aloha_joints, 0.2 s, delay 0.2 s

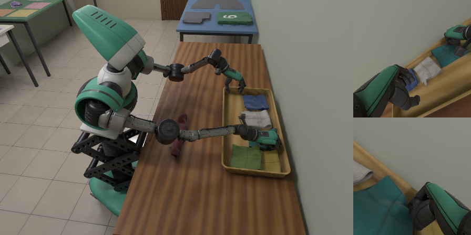R joints 82 3 -63 30 15 -26 48, 844 -75 798, 47 4 -88, 88 7 47, 0, tips 21 44 80, 18 45 124, 6 43 74, -10 40 66, -22 38 60. L joints 67 27 -30 97 29 -95 31, 645 174 935, 7 0 -100, -100 -2 -7, 39, tips 15 -20 124, 21 -74 125, 4 -74 125, -12 -75 122, -28 -77 109. Torso joints 160. Base. Camera 527 -904 1680, -14 74 -66, 99 15 -3
[1.176, 0.468, -0.524, 1.697, 0.509, -1.658, 0.541, 0.41, 0.015, -0.020, 0.124, 0.021, -0.074, 0.125, 0.004, -0.074, 0.125, -0.012, -0.075, 0.122, -0.028, -0.077, 0.109, 1.434, 0.056, -1.100, 0.523, 0.260, -0.448, 0.833, 0.00, 0.021, 0.044, 0.080, 0.018, 0.045, 0.124, 0.006, 0.043, 0.074, -0.010, 0.040, 0.066, -0.022, 0.038, 0.060, 0.160, 0.000, 0.000, 0.000]

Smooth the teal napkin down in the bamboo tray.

[1.176, 0.468, -0.524, 1.698, 0.509, -1.659, 0.541, 0.41, 0.015, -0.020, 0.124, 0.021, -0.074, 0.125, 0.004, -0.074, 0.125, -0.012, -0.074, 0.122, -0.028, -0.076, 0.109, 1.436, 0.076, -1.095, 0.562, 0.267, -0.471, 0.826, 0.00, 0.022, 0.045, 0.081, 0.017, 0.049, 0.125, 0.006, 0.043, 0.075, -0.010, 0.040, 0.066, -0.022, 0.038, 0.060, 0.160, 0.000, 0.000, 0.000]
